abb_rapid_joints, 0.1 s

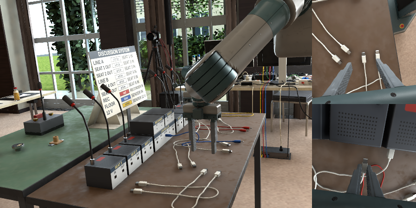R joints 48 39 -72 95 58 -83 54, 559 -236 52, -1 0 -100, -2 -100 0, 14. L joints 39 57 -77 132 49 -86 -23, 358 273 96, 0 1 -100, -99 12 0, 68. Torso joints 887. Base. Camera 46 1338 516, 41 -89 -21, -91 -40 -8
T_ROB_R: MoveAbsJ [47.7,39.1,-72.1,95.5,57.7,-82.9,54.2], vmax, fine, tool0;
T_ROB_R: g_MoveTo 13.9;
T_ROB_L: MoveAbsJ [38.6,57.4,-76.8,132.4,49.4,-85.5,-23.2], vmax, fine, tool0;
T_ROB_L: g_MoveTo 67.6;
Set_torso [886.6];
Set_base [0.0,0.0,0.0];

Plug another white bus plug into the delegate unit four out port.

T_ROB_R: MoveAbsJ [48.2,37.7,-72.2,91.7,57.5,-81.6,51.6], vmax, fine, tool0;
T_ROB_R: g_MoveTo 0.4;
T_ROB_L: MoveAbsJ [38.5,57.2,-77.5,132.2,48.7,-84.5,-26.2], vmax, fine, tool0;
